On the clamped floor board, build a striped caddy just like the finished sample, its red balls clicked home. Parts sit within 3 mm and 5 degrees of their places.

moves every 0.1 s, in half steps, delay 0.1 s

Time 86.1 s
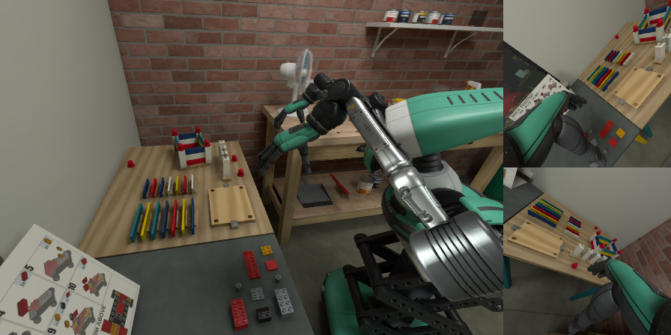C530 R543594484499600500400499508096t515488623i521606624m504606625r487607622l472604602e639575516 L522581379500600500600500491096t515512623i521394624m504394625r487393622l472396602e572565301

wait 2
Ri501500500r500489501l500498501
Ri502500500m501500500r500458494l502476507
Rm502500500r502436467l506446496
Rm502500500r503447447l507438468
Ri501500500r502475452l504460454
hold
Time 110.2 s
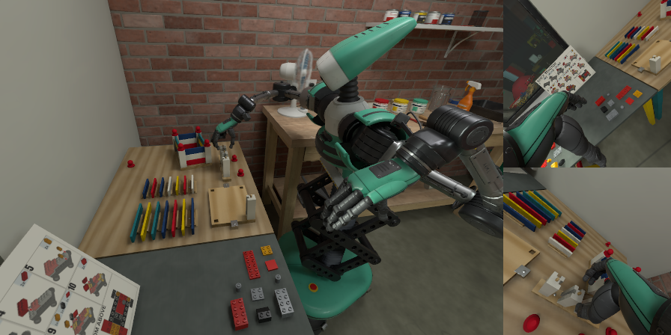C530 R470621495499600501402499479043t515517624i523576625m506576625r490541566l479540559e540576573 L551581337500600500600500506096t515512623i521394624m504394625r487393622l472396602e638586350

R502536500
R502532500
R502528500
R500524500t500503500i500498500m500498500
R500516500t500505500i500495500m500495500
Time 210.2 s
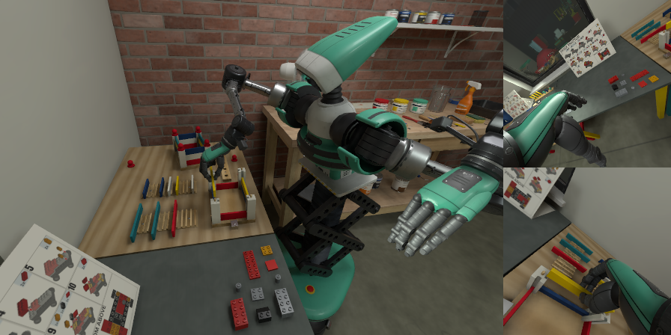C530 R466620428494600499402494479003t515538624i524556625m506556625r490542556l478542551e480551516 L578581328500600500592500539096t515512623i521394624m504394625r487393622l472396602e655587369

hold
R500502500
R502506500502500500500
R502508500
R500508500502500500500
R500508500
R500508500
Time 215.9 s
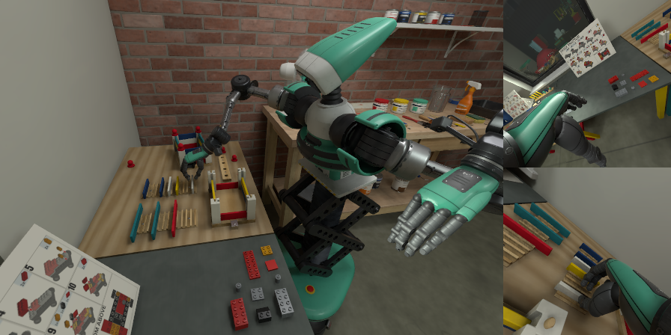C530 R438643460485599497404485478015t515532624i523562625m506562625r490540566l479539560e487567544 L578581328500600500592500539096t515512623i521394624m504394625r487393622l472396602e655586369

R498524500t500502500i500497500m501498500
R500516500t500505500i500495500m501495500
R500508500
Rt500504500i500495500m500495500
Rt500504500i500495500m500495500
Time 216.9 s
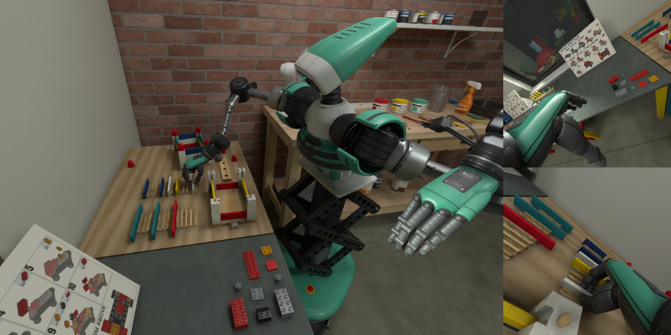C530 R438648460485599497403485479004t515536624i524556625m506555625r490540565l478539559e486569543 L578581328500600500592500539096t515512623i521394624m504394625r487393622l472396602e655587369

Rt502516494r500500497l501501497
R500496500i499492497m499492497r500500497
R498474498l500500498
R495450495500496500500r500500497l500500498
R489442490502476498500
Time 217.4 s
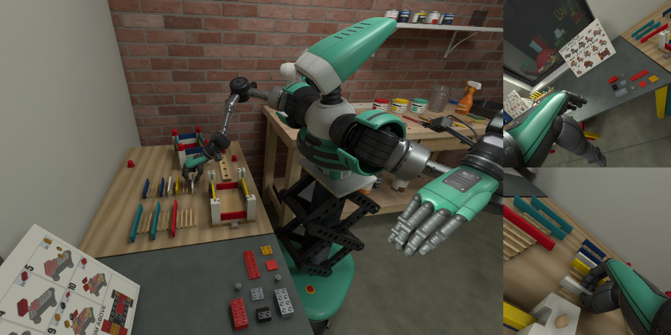C530 R438644459485599497403485479003t515538624i524556625m506556625r490540561l479540555e487567544 L578581328500600500592500539096t515512623i521394624m504394625r487393622l472396602e655586369

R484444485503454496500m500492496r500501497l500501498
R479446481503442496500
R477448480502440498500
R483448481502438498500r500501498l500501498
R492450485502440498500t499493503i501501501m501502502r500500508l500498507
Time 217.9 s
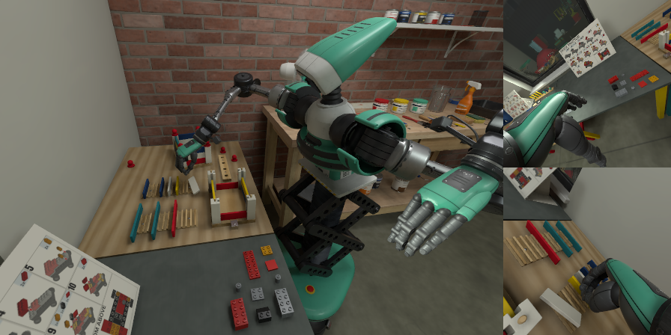C530 R434631455489599495419488442000t516545621i523553624m506551623r490541558l479541553e490563548 L578581328500600500592500539096t515512623i521394624m504394625r487393622l472396602e655586369

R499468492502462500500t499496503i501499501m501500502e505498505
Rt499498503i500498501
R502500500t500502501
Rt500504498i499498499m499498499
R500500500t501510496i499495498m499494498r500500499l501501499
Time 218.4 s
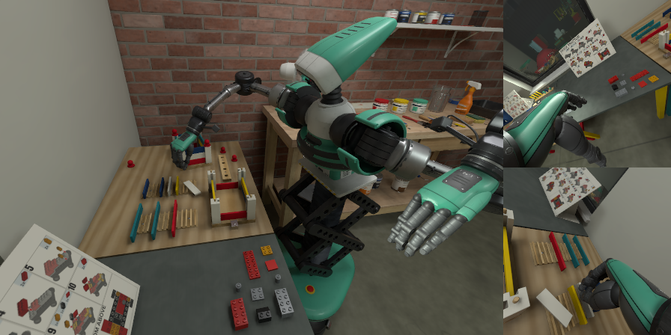C530 R433624453491599494439490421000t515541625i524552626m507552625r490541566l478539560e491562549 L578581328500600500592500539096t515512623i521394624m504394625r487393622l472396602e655586369

Rt501506498i499500500m499496498
Rt500490503i501516504m499490489
Rt499468504i498536504m499486470
Rt498456501i496544500m499491457r500500501
Rt501463499i492537496m501502461l500500501
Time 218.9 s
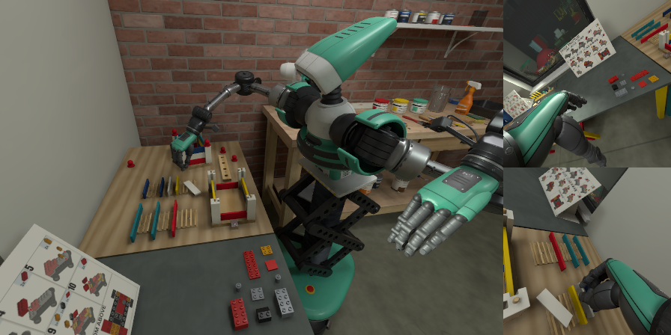C530 R433624453491599494439490421006t515532627i524566629m505541613r490541565l479540559e491562549 L578581328500600500592500539096t515512623i521394624m504394625r487393622l472396602e655586369

Rt501472495i494523494
Rt501484496i495511496
hold
hold
hold
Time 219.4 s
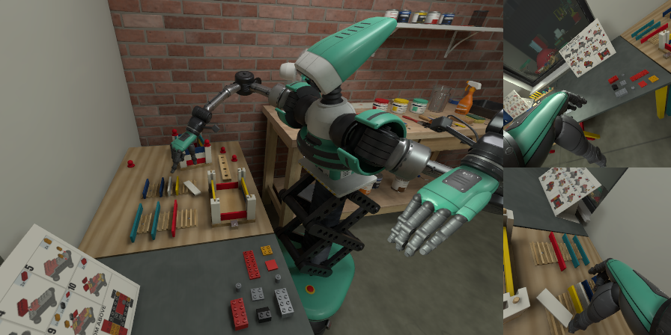C530 R433624453491599494439490421068t515489623i515602625m506543574r490541566l479540560e491562549 L578581328500600500592500539096t515512623i521394624m504394625r487393622l472396602e655586369

hold
R501518506503510496500t500509501i500497500
R504540515505520493500t500515501i500491500
R505564521508526489500t500515499i500490500
R505576523508528489500t500513493
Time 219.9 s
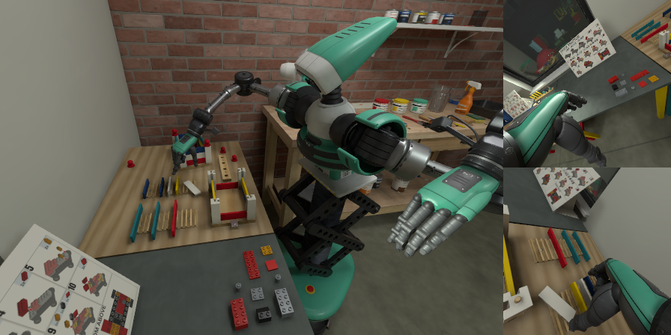C530 R434630455494600497431494428055t515498624i515594627m506543574r490541566l479540560e490563548 L578581328500600500592500539096t515512623i521394624m504394625r487393622l472396602e655586369

R505568521505518493500t500513486i500493491
R504548515t501511485i501489484e498508500
R503524507t501510489i501489483
R500506500500500502500t500505494i501491489
Ri500497496
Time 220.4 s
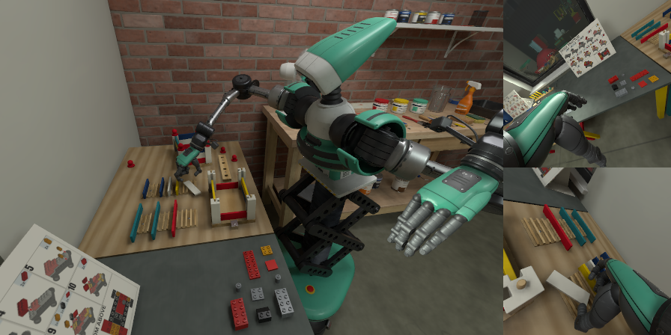C530 R435643459499600500424499435028t516517608i516578609m506543574r490541566l479540560e489566547 L578581328500600500592500539096t515512623i521394624m504394625r487393622l472396602e655587369

R500498500t500502499i500500499
Rt500505499i500499499m500500499r500500499l500500499
Rt500501500i500498500m500501500r500499500l500499500
Rt501503499i501494499m500500498r500500499l500500499
Rt501506499i501492498m500500497r500500497l500500497
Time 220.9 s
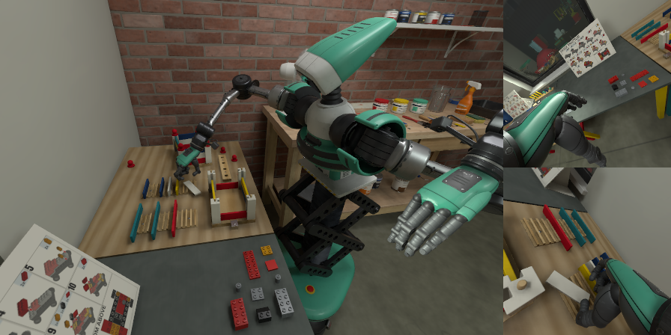C530 R435643459498600500424499436023t516521606i516575607m506543574r490540565l479539559e489566547 L578581328500600500592500539096t515512623i521394624m504394625r487393622l472396602e655587369

Rt500498500i500501500m500500501r500500501l500500501
Rt500497501m500500502l500500501
R500502500t499495501r500500502
R500516500t500496501i500503501r500500501
R500530500500502498500e496524497
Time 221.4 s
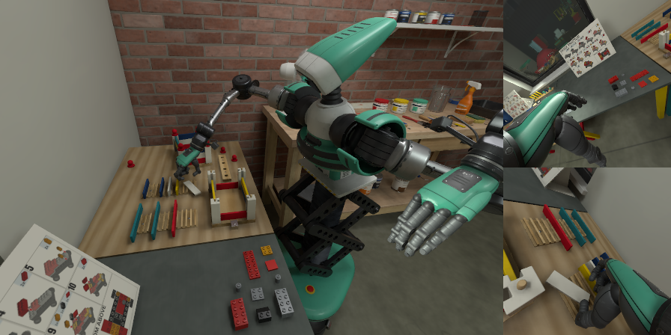C530 R435645459498600500424499436024t516519606i517575607m506543574r490540566l478539559e488566546 L578581328500600500592500539096t515512623i521394624m504394625r487393622l472396602e655587369

R500532500t500498500
R500530500500502500500
R500526500
R502522500
hold
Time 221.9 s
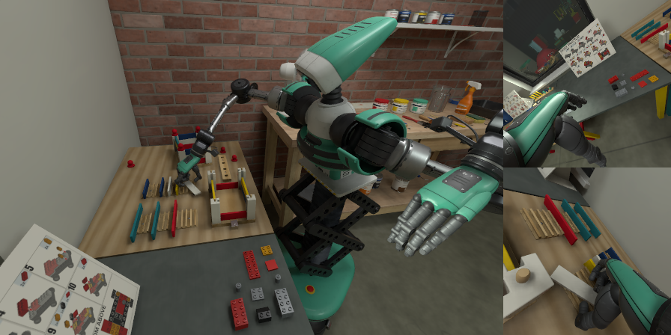C530 R434652459499600501423500437027t516518606i517576608m506543574r490540566l479539559e487571545 L578581328500600500592500539096t515512623i521394624m504394625r487393622l472396602e655586369

R500502500
hold
hold
R500500500
hold
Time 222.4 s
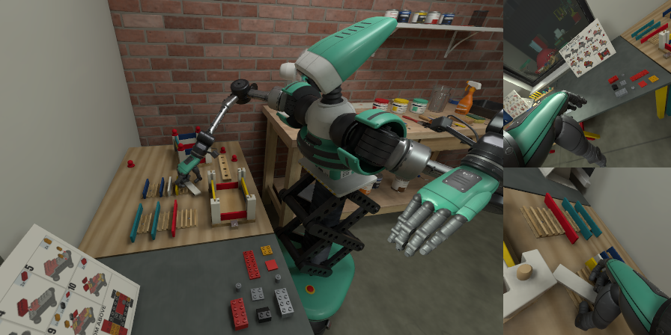C530 R434653459499600500423500437027t516518606i517576608m506543574r490540566l479539559e487571545 L578581328500600500592500539096t515512623i521394624m504394625r487393622l472396602e655586369

R500502500
hold
R500502500
R500502500
R500502500
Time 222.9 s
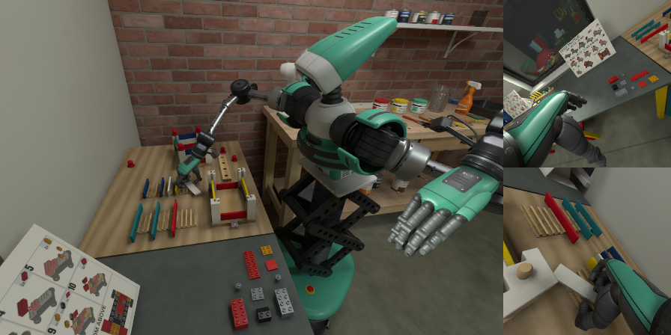C530 R434654459499600500423500437027t516518606i517576608m506543574r490540566l479539559e487571545 L578581328500600500592500539096t515512623i521394624m504394625r487393622l472396602e655586369

hold
hold
hold
Rt500504500i500496500
Rt500505500i500495500
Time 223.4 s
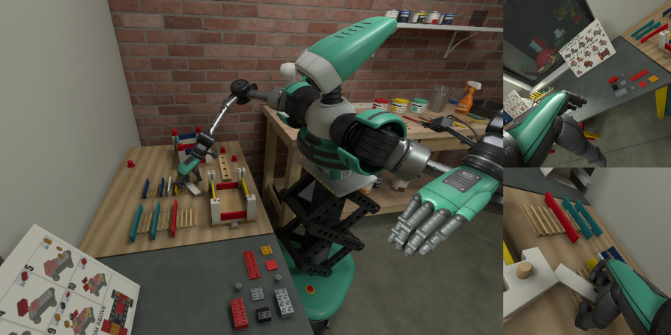C530 R434654459499600500423500437026t516518606i517575608m506543574r490540566l479539559e487571545 L578581328500600500592500539096t515512623i521394624m504394625r487393622l472396602e655586369

Ri500495500
Rt501503500i501495500
Ri501495500
Ri501495500
Rt500503500i500495500
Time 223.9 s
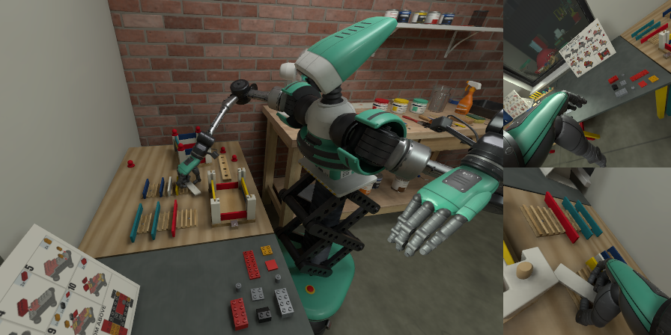C530 R434654459499600500423500437016t517523606i518567608m506543574r490540566l479539559e487571545 L578581328500600500592500539096t515512623i521394624m504394625r487393622l472396602e655586369

Rt500504500i500495500
Rt500501500i500499500
R502502502t500502499i500498499m500500499r500500499
Rt501503498i501496497m500500497r500500497l501500497
R500502500t500503499i501496498
R500502500t500504499i501494498m500500497r500500497
Rt500503499m500500497r500500497l500500498
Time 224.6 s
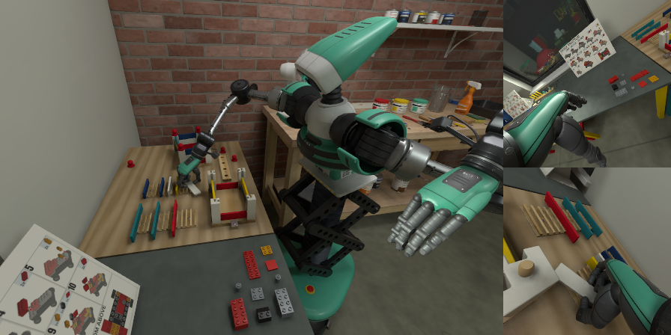C530 R435654459499600500423499437014t517525606i518566608m506543572r490540564l479539557e487572545 L578581328500600500592500539096t515512623i521394624m504394625r487393622l472396602e655586369

Rm500500497l500500498
Ri501494498m500500497r500500497l500500498
Rm500500497r500500497l500501498
hold
Rm500500497r499501498l500501498
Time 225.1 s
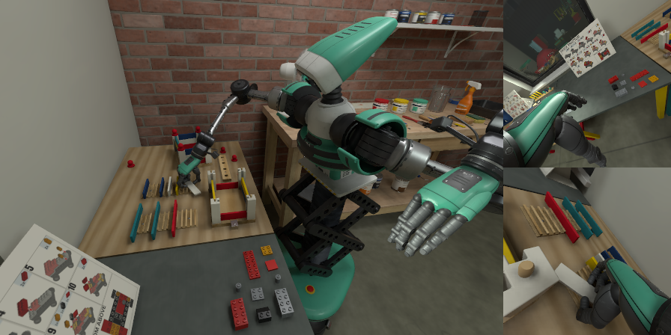C530 R435654459499600500423499437014t517525607i518566608m506543568r491540560l479540554e487572545 L578581328500600500592500539096t515512623i521394624m504394625r487393622l472396602e655586369

hold
hold
R500502500m500501499r500502499l500501499
hold
hold
Rt500504498i501493497
Rt500508497i502489496m500500501l500500501
Rt500510496i502487494m501500500l501500500
Rm500500499r500501499
Rl500500499
Rm500501499
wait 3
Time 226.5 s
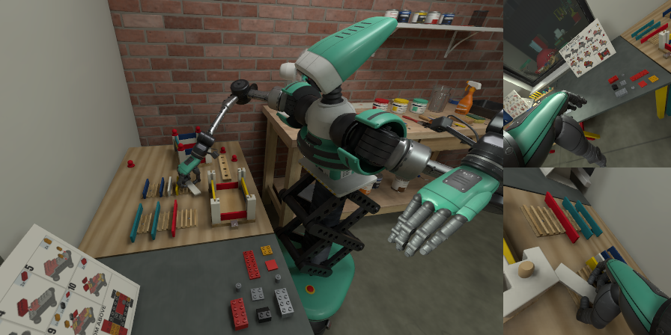C530 R435654459499600500423500437015t517526607i517566608m507545563r490543556l478542551e487571545 L578581328500600500592500539096t515512623i521394624m504394625r487393622l472396602e655586369

Li501500500r500508501l500501501
Li502500500m501500500r500538496l502520507
Lm502500500r502563471l505552499
Li502500500r502555450l507563472
Lr502529451l505543453
Lr501506474l502516460
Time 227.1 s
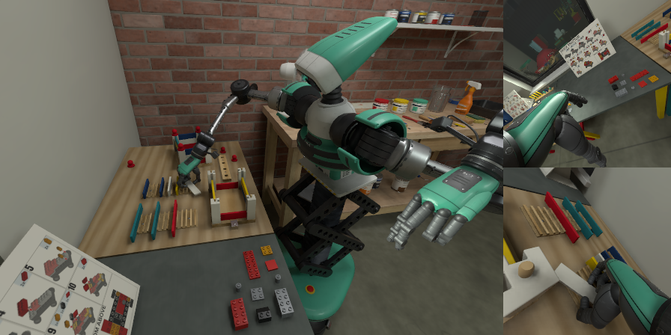C530 R435654459499600500423500437015t517526607i517566608m507545563r490543556l478542551e487571545 L578581328500600500592500539096t515512623i524395624m506394625r490460577l479461580e655586369

Ll500501483
Lr501500498l501500497
R500490498498498502500 L486498498500498500500t500495501i500509501m500506500r500500496l501499497
R503468494495498503500 L464496497502496500500t500489501i500514501m500511500
R509446483486492512500 L438494495504492499500t500489501i500514500m500512500
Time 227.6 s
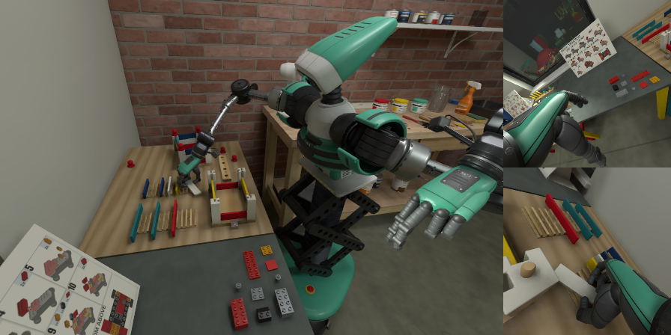C530 R435651458498600499423498436015t517525607i517566608m507545563r490543556l478542551e488571546 L574580327500600500592500540091t515507624i524403626m506399625r490460567l479461561e654584367

R519434467474482522500 L412496491504488499500t500487500i500511500m500512500l500500499e461460437
R527430456465474529500 L393498488504486499500t500487500i500512500m500512500e447460425
R528430452459472532500 L383500486504484499500t500487500i500513500m500512500e431458421
R530430452459472532500 L382500488504484499500t500487500i500512500m500512500e419462423
R534432453459472532500 L384500492504482499500t500488500i500512500m500512500e410472428
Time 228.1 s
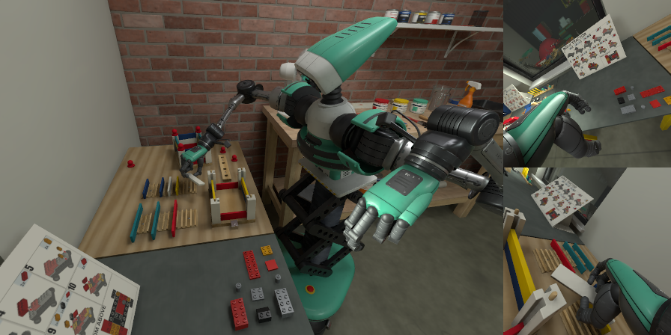C530 R441631446476591466444458428015t517525607i517566608m507545563r490543556l478542551e495575556 L546580324502600506586495551053t515488624i524422625m506418625r490460566l479461560e638574347

R530440460463474529500 L397498498504484501500t500490500i500510500m500512500
R526460474472480522500 L424500507504488501500t500491500i500505500m500511500
R523470481479484517500 L444500512502490500500t500493500i500503500m500505500
R523472481479486515500 L449498515502490500500t500497500m500504500
R523472481480486513500 L451498515502490500500t499500500m501500500
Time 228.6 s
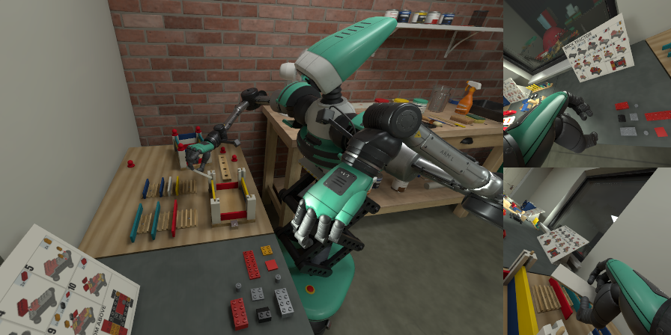C530 R448619437467573439469431434015t517525607i517566608m507545563r490543556l478542551e501586560 L525580326503599510579492561029t515475624i524432625m506431625r490460566l479461560e619570336

R529472480482486513500 L450500523502490498500t500494499i500504499m500505499r500499499l500500499
R536466479479486515500 L448500533504488499500t500499500i500501500m500501500r500499500l501500500
R540464480479488517500 L448500539504488499500t501494499i500503499m500503499l500500499
R545462481479488517500 L448500551504486499500t500501500i500498500m500499500r500500501l501500500
R562454479475484518500e554598478 L442500574506482499500i500499500m500499500
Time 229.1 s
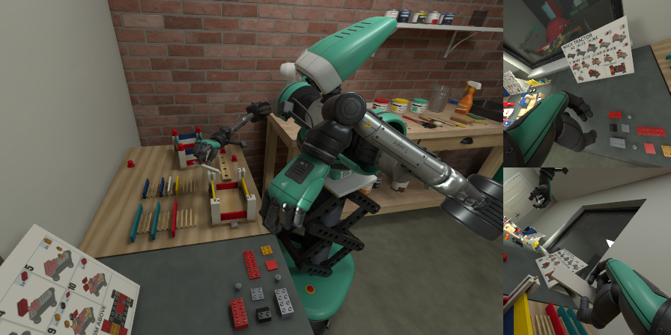C530 R458609431467555424488417445015t517525607i517566608m507545563r490543556l478542551e509605559 L511580336503599514571488569022t515471624i524435625m506434625r490459566l479461559e603568332

R567456482475484518500 L443500595507480497500
R554468488481488515500 L449498606507482497500e405484502
R537478494486492510500 L457498611507482497500e410478508
R519490497 L463500612506482499500e413476515
L463500612508482499500e420460522
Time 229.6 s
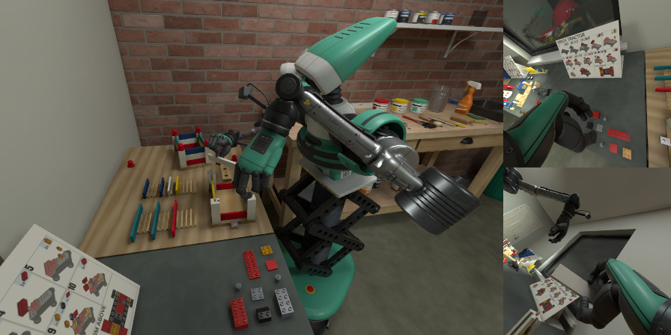C530 R470601428469539414503409458015t517525607i517566608m507545563r490543556l478542551e520621554 L498580365502598520558482580025t515473624i524433625m506433625r490460566l479461559e577564333

L463498612509482497500e424438531
L462498614509482497500e431424544
L462498614509482497500e437414555
L465500612507482497500e438422563
L463498612506482499500e431446568
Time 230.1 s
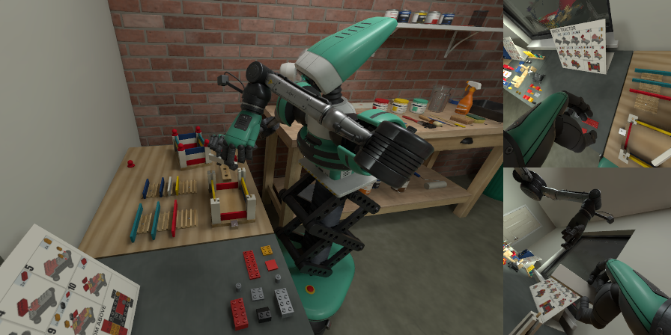C530 R470601428469539413503409458015t517525607i517566608m507545563r490543556l478542551e520621554 L489580392501596526544476587025t515473624i524433625m506433625r490460566l479461559e562548342

L465498610508482499500e432458573
L468502602509484497500e442462574
L473504583506486499500e456472564
L484518552504492501500
L492524525504496501500
